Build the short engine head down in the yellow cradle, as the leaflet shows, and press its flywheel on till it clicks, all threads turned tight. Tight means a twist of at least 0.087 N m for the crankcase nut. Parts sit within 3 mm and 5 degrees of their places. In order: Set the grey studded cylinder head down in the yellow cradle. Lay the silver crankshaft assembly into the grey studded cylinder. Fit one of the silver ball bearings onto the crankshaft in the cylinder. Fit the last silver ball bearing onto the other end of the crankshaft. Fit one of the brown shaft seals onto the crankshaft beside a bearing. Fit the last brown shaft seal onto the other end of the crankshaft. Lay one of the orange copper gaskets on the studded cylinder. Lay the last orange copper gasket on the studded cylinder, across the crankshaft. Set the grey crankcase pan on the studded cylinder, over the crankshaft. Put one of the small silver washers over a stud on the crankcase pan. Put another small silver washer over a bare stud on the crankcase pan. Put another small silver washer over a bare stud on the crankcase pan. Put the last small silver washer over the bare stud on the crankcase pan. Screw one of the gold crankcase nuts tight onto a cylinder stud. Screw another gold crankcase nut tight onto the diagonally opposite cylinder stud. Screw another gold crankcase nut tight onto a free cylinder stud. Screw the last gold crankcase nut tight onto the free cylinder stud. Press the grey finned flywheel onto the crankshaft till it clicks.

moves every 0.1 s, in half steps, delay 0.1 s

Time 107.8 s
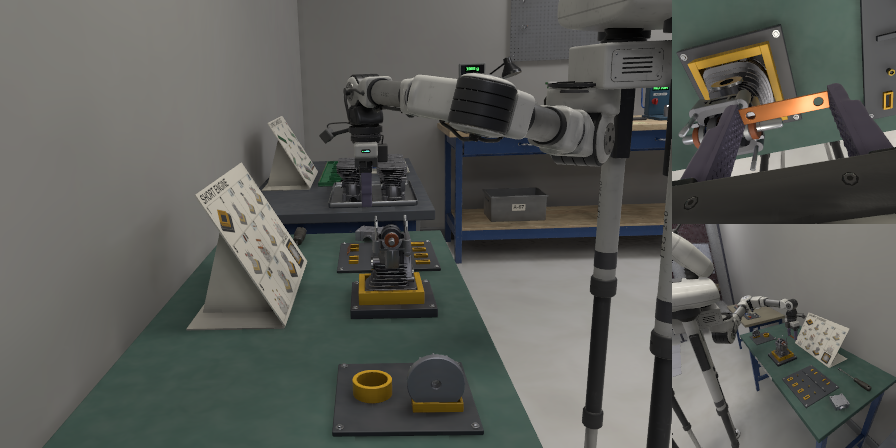C513 R515563576499600501504499600068e559510496

R514506415
R509518448
R504524476
R501520496
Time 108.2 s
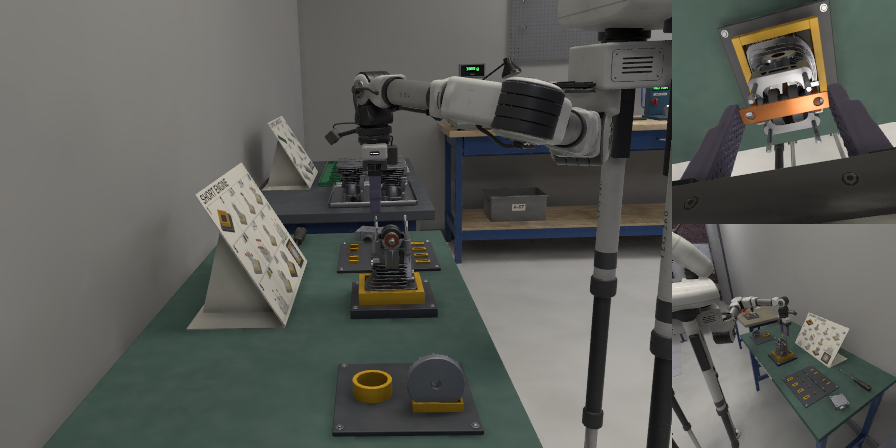C513 R518564559500600501504499600068e571513486

hold
hold
hold
R502506501497498501500
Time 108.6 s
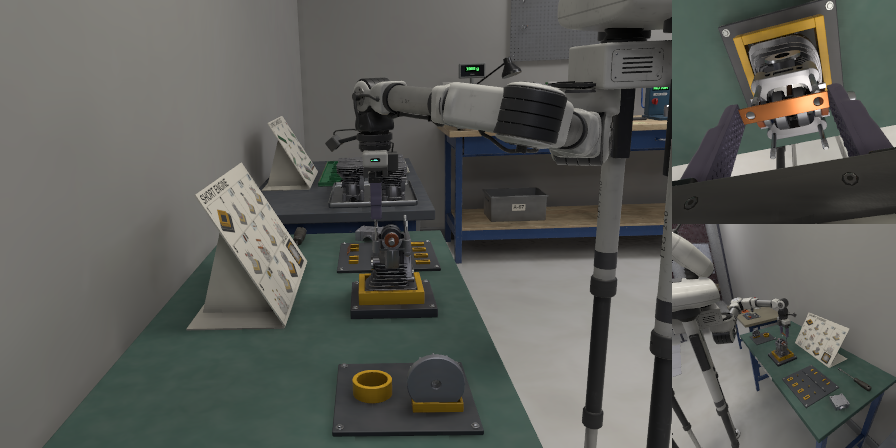C513 R518566558500600501504499600068e571514485

R502512501
R501516503
R499516502
R500518500
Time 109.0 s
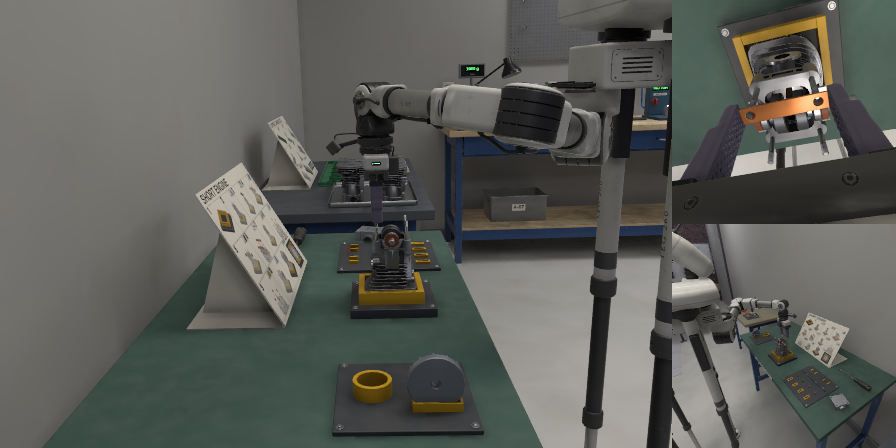C513 R518569559500600500504500600068e571514485

R501522498
R501530498
R500536500
R500534500
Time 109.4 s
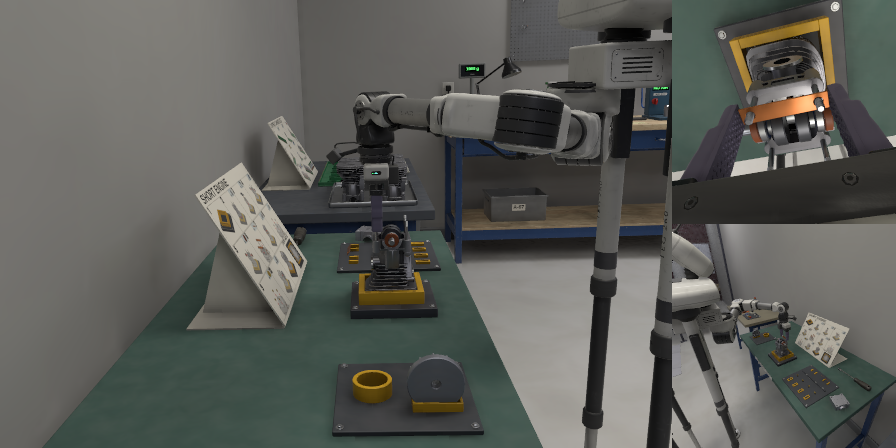C513 R518575559500600500504500600068e571517485

R500524500
R500512500
R500504500
hold
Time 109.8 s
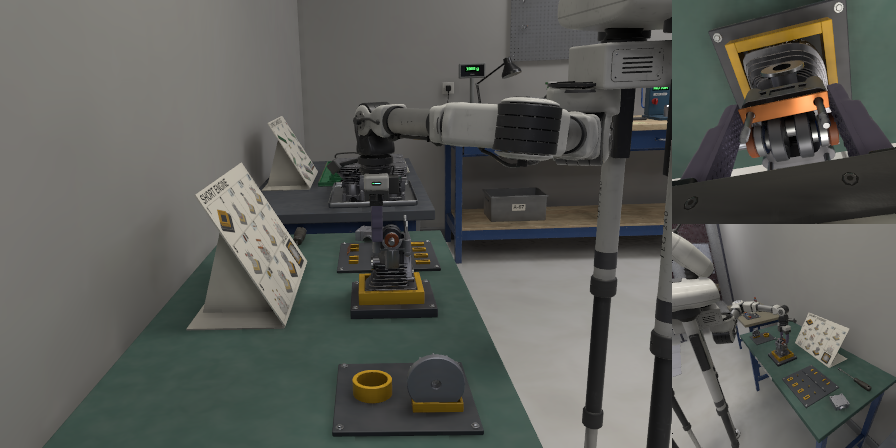C513 R518578559500600500504500600068e570519485

hold
R500502500500500500507
hold
hold
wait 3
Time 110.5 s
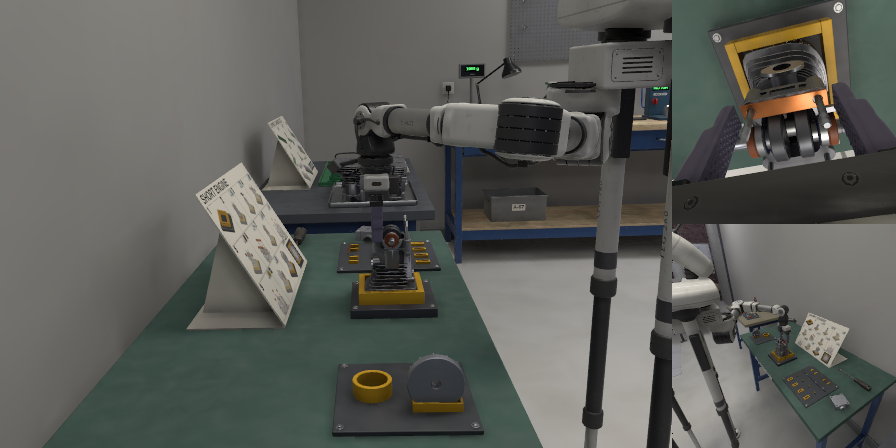C513 R518578559500600500504500600075e571519485

R500496500
R500484500
R501462503
R499436504498498499500
R495432528500486500493
